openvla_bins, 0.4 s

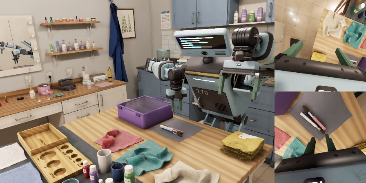R 232 102 1265, 7 96 27, 98 -11 14, 34. L 371 9 804, -10 99 10, -71 -14 69, 110. Base. Camera 619, -7 -96 -27

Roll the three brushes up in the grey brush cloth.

123 128 131 128 122 126 79 122 131 144 129 148 130 236 128 128 128
